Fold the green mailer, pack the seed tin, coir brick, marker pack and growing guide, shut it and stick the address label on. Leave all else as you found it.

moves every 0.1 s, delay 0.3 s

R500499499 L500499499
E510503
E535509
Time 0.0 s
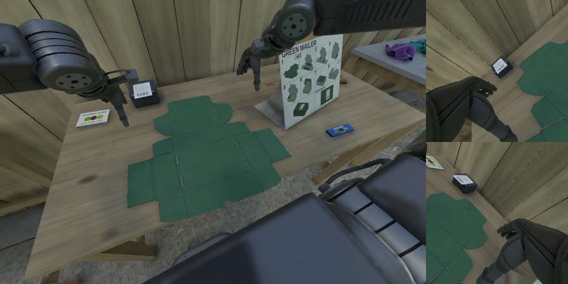C552 R527563358500600500459500591081t513490603i518589604m503590605r489590602l476588586e594504290 L439569328500600500541500409080t513510603i518411604m503410605r489410602l476412586e397512251 E476552

E566517
E587522
R499499498 L499500498 E587522
E564516
hold
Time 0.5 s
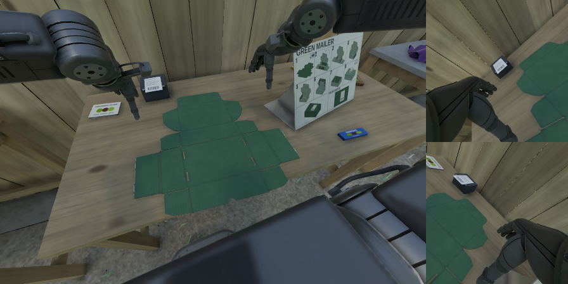C554 R540562355500600500468500595081t513490603i518589604m503590605r489590602l476588586e600504280 L449569335500600500532500405080t513510603i518411604m503410605r489410602l476412586e400511262 E482553

hold
hold
hold
hold
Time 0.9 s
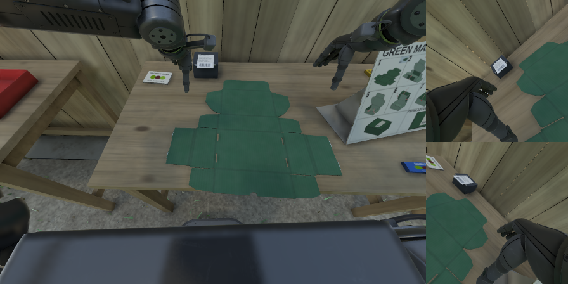C558 R575561338500600500498500600081t513490603i518589604m503590605r489590602l476588586e611502249 L483567346500600500502500400080t513510603i518411604m503410605r489410602l476412586e414510291 E499558

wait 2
R499497499 L499497499
R499492499e500493501 L499492499e501493501
R499485499e500486501 L499485499e501486501
R500478499e500478502 L499478499e501479501
R500472498e499474501 L500472499e500474501
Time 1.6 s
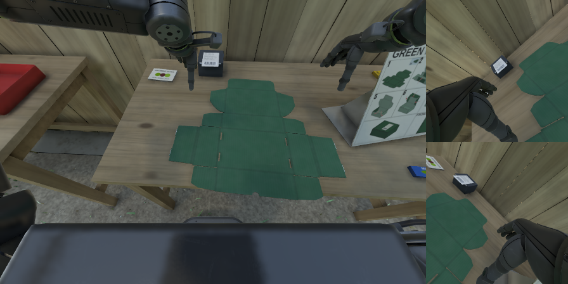C558 R577561337500600500500500600081t513490603i518589604m503590605r489590602l476588586e611502247 L485567346500600500500500400080t513510603i518411604m503410605r489410602l476412586e415510293 E500558

R499466499e499471500 L500466499e500471500
R499466499e499470501 L499466499e500471500
R499467499e499470501 L499467499e500471500
R499470499e499471501 L499470499e500472500
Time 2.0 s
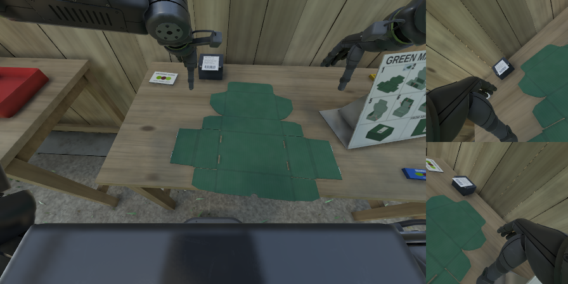C558 R577560337500600500500500600081t513490603i518589604m503590605r489590602l476588586e611502247 L485567346500600500500500400080t513510603i518411604m503410605r489410602l476412586e415510293 E500558

R499472499e500472501 L499472499e501473501
R499472499e500472501 L499473499e500473501
R500472498e500472501 L499472498e500472501
R500471498e500471501 L499471498e500472501
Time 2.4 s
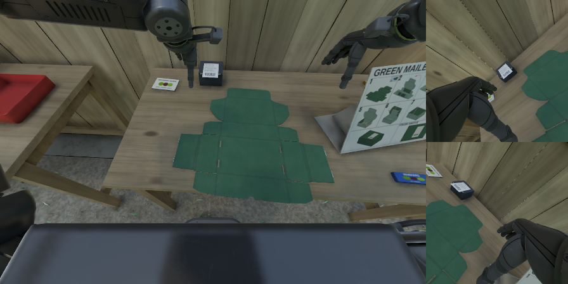C558 R577559337500600500500500600081t513490603i518589604m503590605r489590602l476588586e611501247 L485566346500600500500500400080t513510603i518411604m503410605r489410602l476412586e415508292 E500558

R499471498e500471501 L499471498e501471501
R499470499e499471502 L499470499e501471501
R499471499e499471502 L499472499e501472501
R499471499e499471502 L499472499e501473501
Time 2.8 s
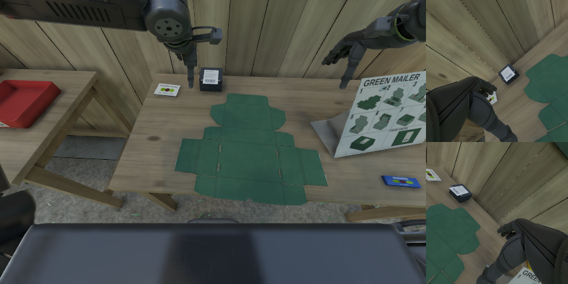C558 R577559337500600500500500600081t513490603i518589604m503590605r489590602l476588586e611502247 L485566346500600500500500400080t513510603i518411604m503410605r489410602l476412586e415509292 E500558

R499471499e499472502 L499472499e500473501
R499471499e500472502 L499471499e500473501
R499472499e500472502 L499472499e501473501
R499476498e500472502 L499476499e501474502
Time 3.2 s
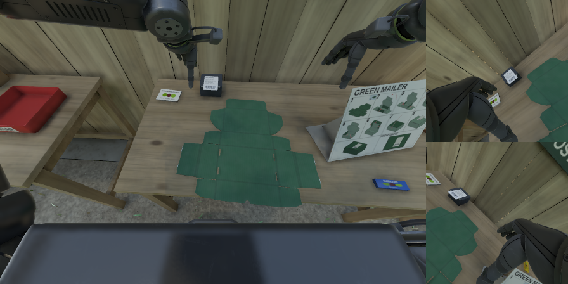C558 R577559337500600500500500600081t513490603i518589604m503590605r489590602l476588586e611502247 L485566346500600500500500400080t513510603i518411604m503410605r489410602l476412586e415509292 E500558

R499482498e500477503 L499482499e501479502
Re500485502
R499495499
hold
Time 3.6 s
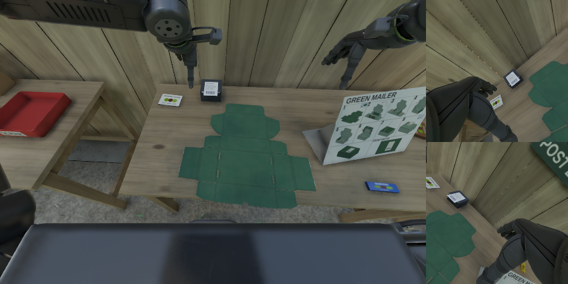C558 R577559337500600500500500600081t513490603i518589604m503590605r489590602l476588586e611501247 L485566346500600500500500400080t513510603i518411604m503410605r489410602l476412586e415508292 E500558

hold
hold
hold
B494495497
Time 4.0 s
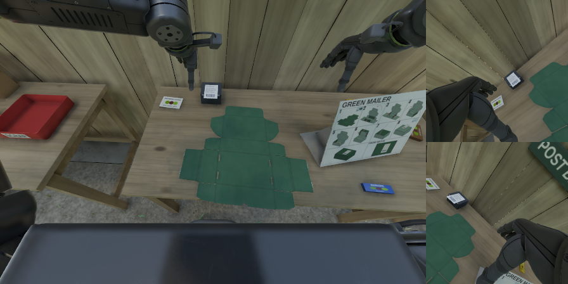C558 R577561337500600500500500600081t513490603i518589604m503590605r489590602l476588586e611502247 L485568346500600500500500400080t513510603i518411604m503410605r489410602l476412586e415510293 E500558

B484486491
B471476485
B461468480
L507496492 B456463478
B456463477
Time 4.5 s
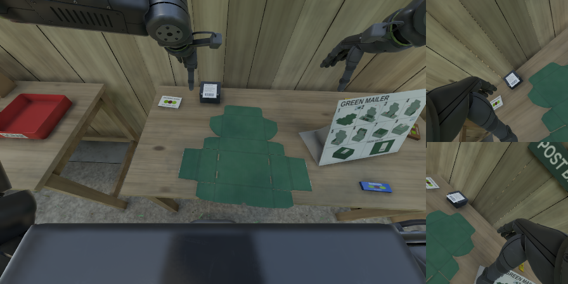C558 R577561337500600499500501600081t513490603i518589604m503590605r489590602l476588586e613502244 L485568346500600499500499400080t513510603i518411604m503410605r489410602l476412586e418510291 E500558

B461467480
B469475484
B482485491
hold
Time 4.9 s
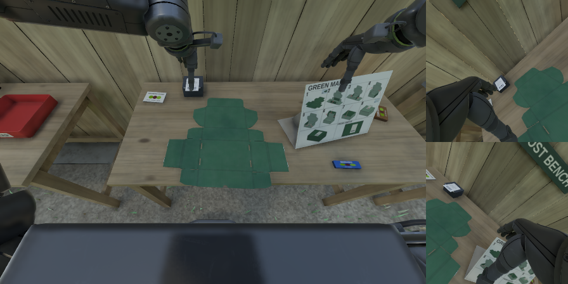C558 R577560336500600500500500600081t513490603i518589604m503590605r489590602l476588586e610502248 L485567346499600500500500400080t513510603i518411604m503410605r489410602l476412586e414510294 E500558

hold
hold
hold
hold
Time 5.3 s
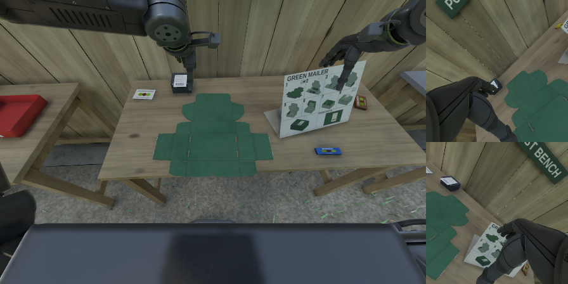C558 R576561338500600500500500600081t513490603i518589604m503590605r489590602l476588586e609502250 L484567347500600500500500400080t513510603i518411604m503410605r489410602l476412586e413510294 E500558

hold
hold
hold
hold
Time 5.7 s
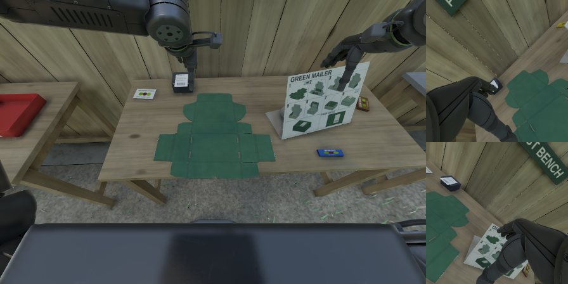C558 R577561337500600500500500600081t513490603i518589604m503590605r489590602l476588586e611502246 L485568346500600500500500400080t513510603i518411604m503410605r489410602l476412586e416510292 E500558

hold
hold
hold
hold
